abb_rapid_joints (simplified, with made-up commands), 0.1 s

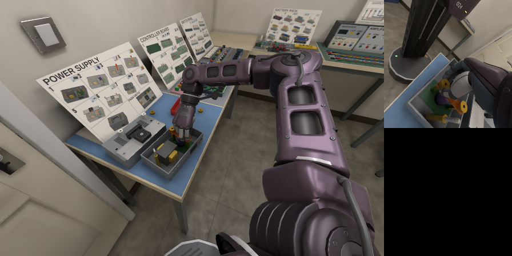R joints 112 52 -124 91 141 -79 -104, 428 -208 86, 0 0 -100, -61 79 0, 18, tips 12 23 104, 20 53 105, 5 54 105, -8 34 55, -18 33 50. Torso joints 600. Base. Head -31 46. Camera 120 -43 483, 60 -36 -72, -51 -86 0
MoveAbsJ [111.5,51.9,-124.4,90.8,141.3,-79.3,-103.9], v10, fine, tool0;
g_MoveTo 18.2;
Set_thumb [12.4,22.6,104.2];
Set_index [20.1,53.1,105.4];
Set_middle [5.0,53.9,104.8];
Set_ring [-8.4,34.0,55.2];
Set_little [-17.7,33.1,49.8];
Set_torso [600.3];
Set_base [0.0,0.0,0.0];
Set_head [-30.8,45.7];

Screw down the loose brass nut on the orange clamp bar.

MoveAbsJ [113.4,56.7,-125.2,95.8,140.0,-70.3,-91.3], v200, fine, tool0;
g_MoveTo 2.3;
Set_thumb [13.7,36.4,100.3];
Set_index [19.1,46.4,102.8];
Set_middle [5.3,47.8,102.3];
Set_ring [-8.4,34.0,52.2];
Set_little [-17.7,33.1,48.1];
Set_base [0.0,-0.1,0.0];
